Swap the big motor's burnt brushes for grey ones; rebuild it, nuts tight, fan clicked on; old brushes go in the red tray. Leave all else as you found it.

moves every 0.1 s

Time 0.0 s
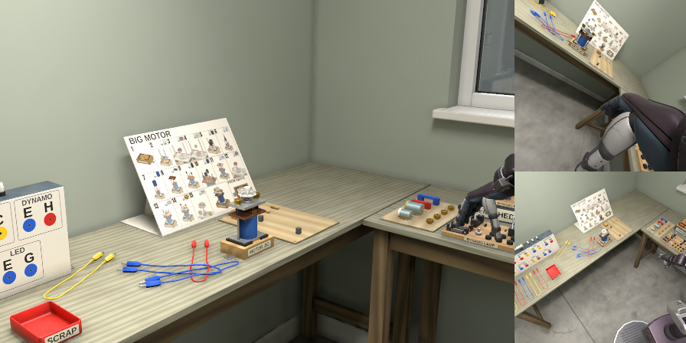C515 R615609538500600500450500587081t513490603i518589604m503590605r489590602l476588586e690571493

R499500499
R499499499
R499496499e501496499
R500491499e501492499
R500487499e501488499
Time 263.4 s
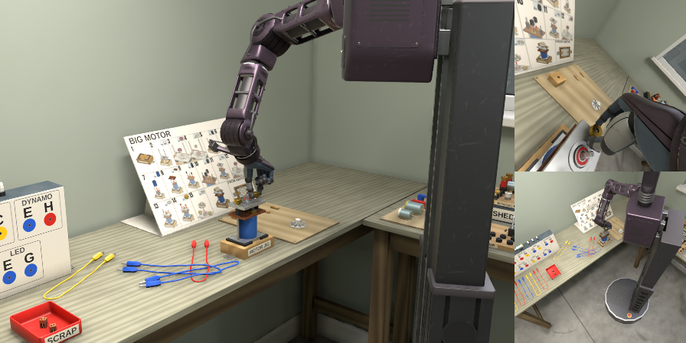C515 R498611614500600500550500587010t514524605i513555606m506536562r492534555l482533549e508511619

R500502498501460501500t499506500i500495500
Rt499504499i501494498
R500502499500497500500t498506498i502489496m500500499r500500499l501500499
Rt498510496i503485494m500500497r500500497l501500498
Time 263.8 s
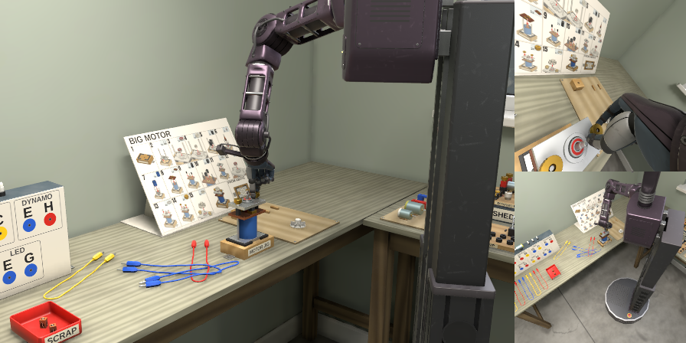C515 R498612614500600500526500597007t515526604i513554606m506536561r492534555l482533549e509512620

hold
R501501500501513500500i502486496m500500497l500500498
R501500500501536500500m500500497r500500498l500500498
R501501500500554500500
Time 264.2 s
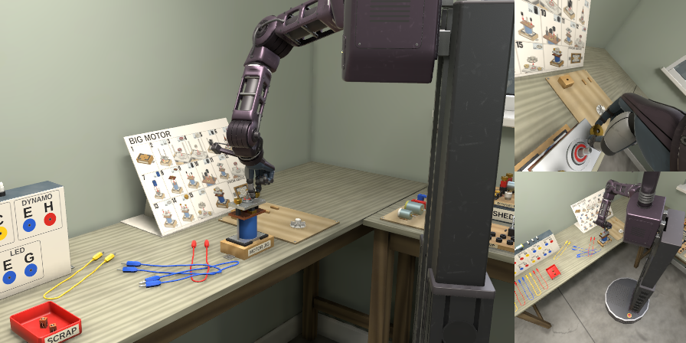C515 R498612614500600501555499584007t513525604i513552605m506536557r492534551l482533546e509513620

R501501499499561500500t501512497i502488496m500500497r500500498l500500498
R501500499500563500500
R501500499500563500500m500500497r500500498l500501498
R501501499500563501500
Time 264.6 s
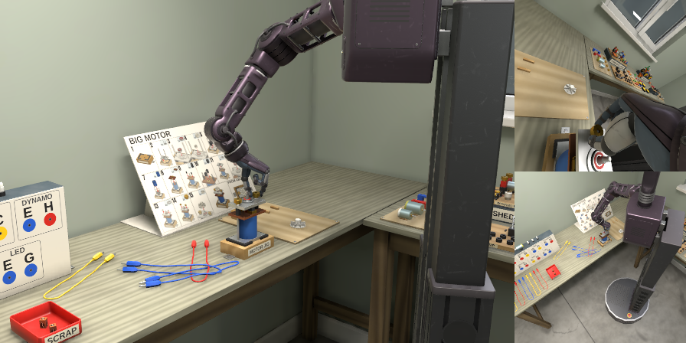C515 R498612614500600501599500511007t512525604i514552605m506536554r492534549l482534544e513517621

R501501499500563501500
R500500499500563501500t503512497i501489496m500501499r500501499l500501499
R500500499499563500500e524502514
R500501499499563500500
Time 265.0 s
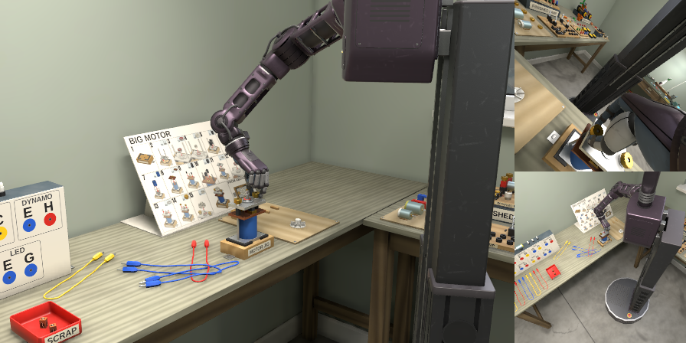C515 R498612614500600500571500430007t513525604i514552605m506537553r492534548l482535543e521519626

R500501499500563501500m500501500r499501499
R500500499500562501500
R500500499500563501500
R500500499500563500500
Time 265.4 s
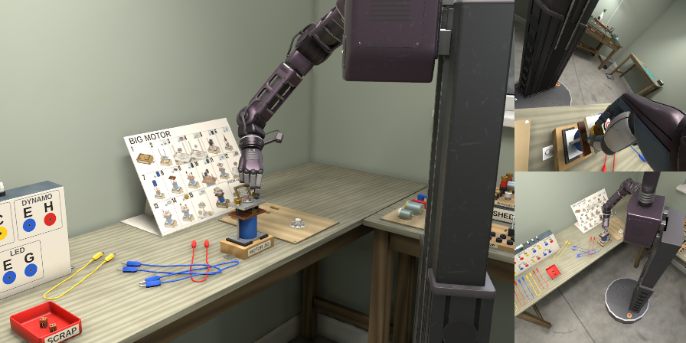C515 R498612613500600501490501400008t513525604i514552605m506538553r491535547l482535543e537517634

R500500499500562500500
R500500499499562501500
R500500499500563501500t503512497r500501499
R500500499500563501500
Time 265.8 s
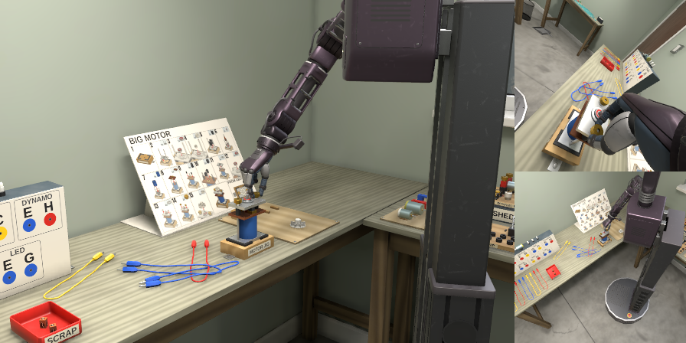C515 R498612613500600500417500444008t513525604i514552605m506538553r491536547l482535543e550514639

R500500499500563500500
R500500500500563500500
R499501500500563500500
R500501499500563501500
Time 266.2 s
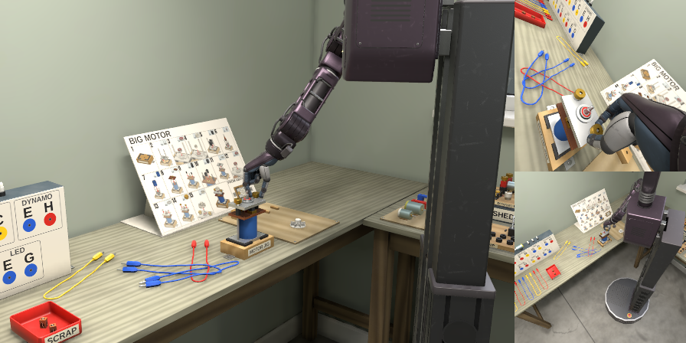C515 R498612614500600499404500529008t515526605i514553605m506538553r491536547l482535543e556519637

R500500499501562501500
R500500499501552500500
R500501499501528499500
R500500499t501506498i500493498
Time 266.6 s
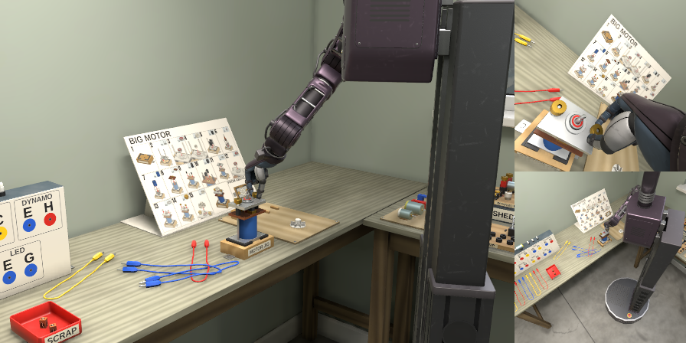C515 R498612613500600500436500577008t515526605i513553605m506538553r491536547l482535543e553528633

Rt500501500i500499500
R500498499500489501500t500498500i500502500
R500497500500466500500t500496500i500504500e508478512
R500496500500446500500t500496500i500504500
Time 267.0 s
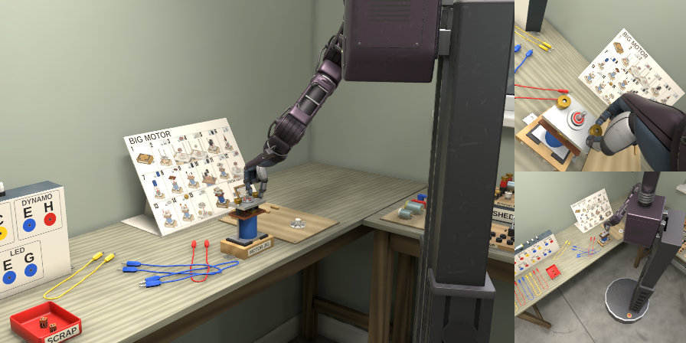C515 R498612614500600500416500555013t515522605i513556605m506538553r491536547l482535543e555525634

R500495500500438500500i500502500
R500497499500437500500i500501500m500499502r500500501l500500501
R500498499500437500500t499499500m500499505r500497503l500500503
R499499498500437500500i500501500r500498505l500499503
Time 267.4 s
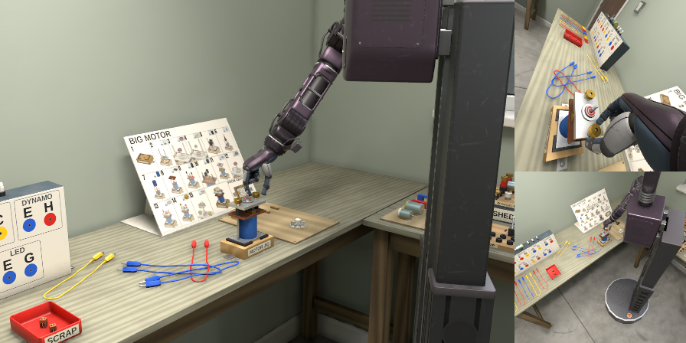C515 R498611614500600501405501470015t514520605i513558605m506537556r491534549l481535545e557515639

R498498499500437501500m500500505r500499503l501498505e469488501
R498498500500437501500t499500500m500500505r500500502l500499503
R501500500500438499500r500500502
R500499499500437499500i499500500l500500501
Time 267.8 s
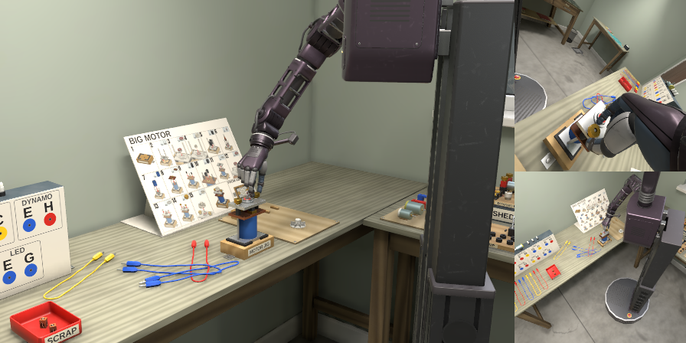C515 R498611614499600500463500407015t513520605i513558605m506537562r491534552l481534548e544512638

R500499498501437499500r500500502
R500500498501437499500r500500502
R500500499501437499500l501500501
R500499499501437499500r500500502
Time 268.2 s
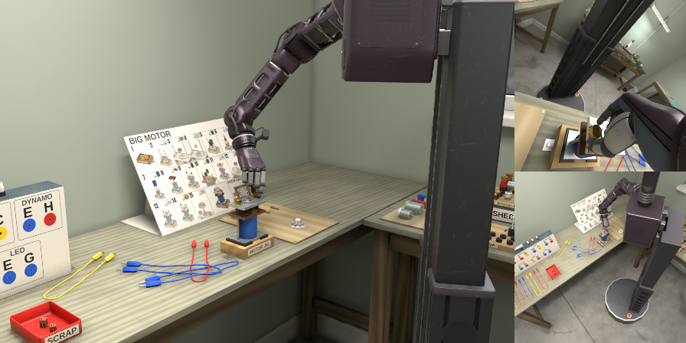C515 R498611614499600500549500413016t513520605i512559605m506537562r492534555l482534549e528516631

R499499498501437500500r500500501e462500478
R499499498501437500500l500499501
R499499498501437499500
R500500498501437499500
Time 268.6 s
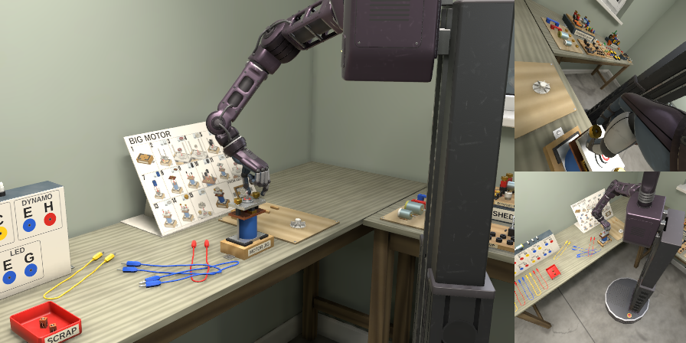C515 R498611614500600500599500483016t513520605i512559605m506537562r492534555l482533550e515515624

R500500498500437499500
R500500499500438500500
R500501499500438500500
R501502498500437500500t500506500i501494500
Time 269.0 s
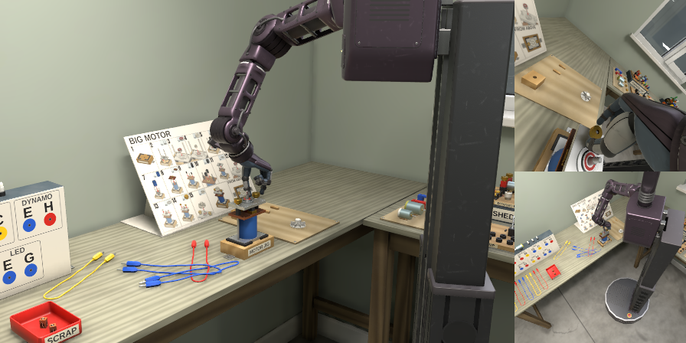C515 R498611614500600500576500566015t513520605i512558605m506537562r492534555l482533550e508512619

R501503498501438500500e501500501
R500503498501449500500t499505500i500494500
R501503498500473500500t499501500i500498500e506504504
Rt497504499i501494498r500500499l500500499
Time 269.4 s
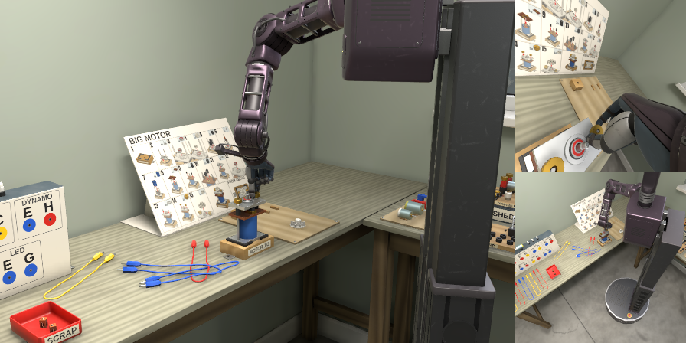C515 R498612614500600500526500597007t516526605i513555606m506537562r492534555l482533550e509512620

Rt497508497i502489496m500500497r500500498l501500498
Rt497510497i502487496r500500497
R502502499501504500500l501500498
R502502500501523500500m500500497r500500498l501500498
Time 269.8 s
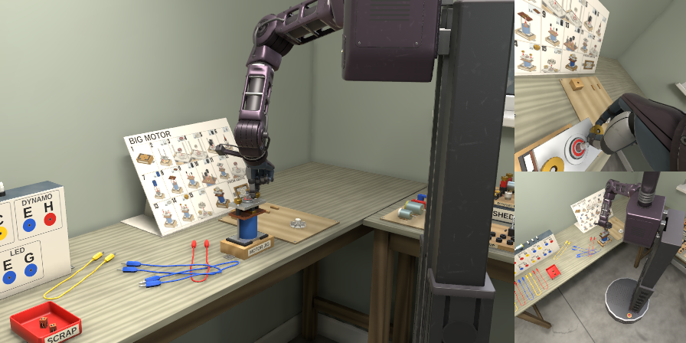C515 R498612614500600500527500596006t515526604i513553605m506537559r492533553l482533548e509512620

R502502501500546500500r500500498l501500498
R502501500500560500500t499510497m500500497r500500498l500500498
R503501500500563500500
R503501499500563500500t501512497m500500498r500500498l500500498
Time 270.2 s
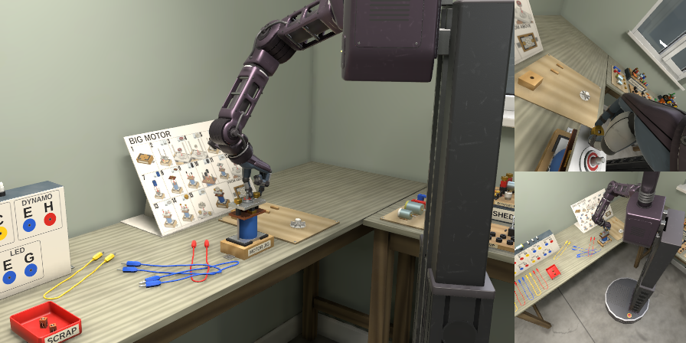C515 R498612615500600501589500545007t512525604i513552605m506537556r492533550l482533546e511515621

R503501499499563500500
R502501498499564500500t502512497i501490497m500500498r500501498l500501498
R502501498500563501500
R502501498500564501500e521504514
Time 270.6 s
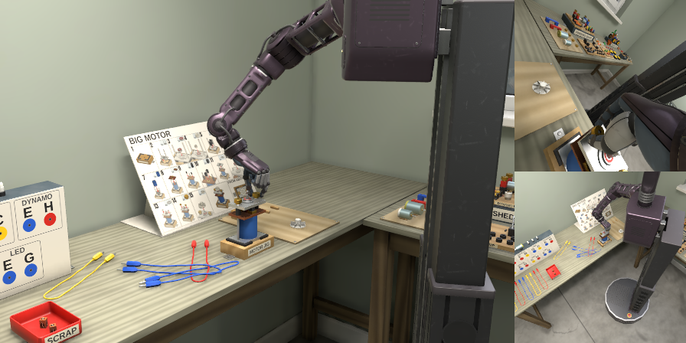C515 R499612614500600501592501461007t513526604i513552605m506537554r492534548l482534544e518519624

R501501498500564500500
R500501498499563500500t502512496m500501499r500501499l500501499
R500501498499563501500
R500501498500564501500
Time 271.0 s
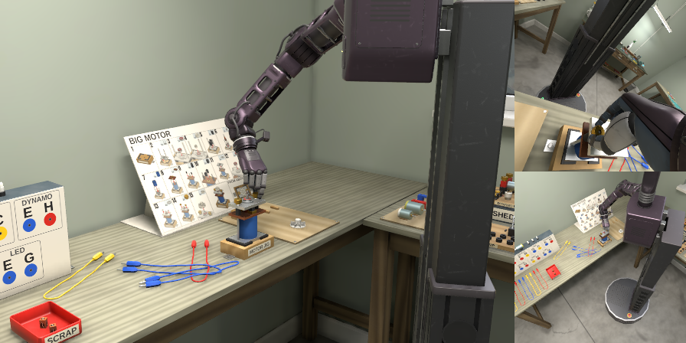C515 R499612614500600501529501404007t513526604i513552605m506538553r492535547l482535543e530519631

R499500499500564500500
R499500499499563500500t503512497r499501499
R499501499499563501500
R498501500500564501500
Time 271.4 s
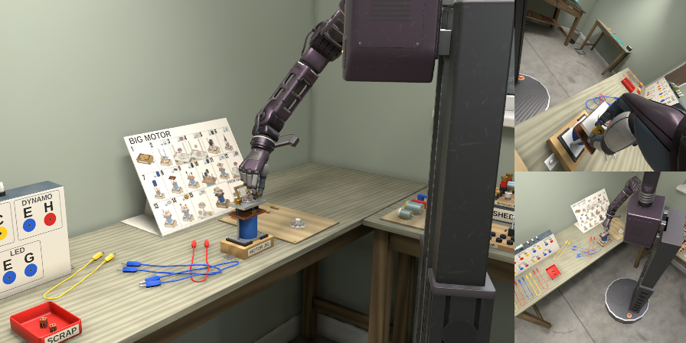C515 R499612613500600500446500416006t514526604i513552605m506538553r491536547l482535543e546515637

R498500500500564500500
R498500501500564500500
R498500502500560500500
R500500503500542500500t499508497
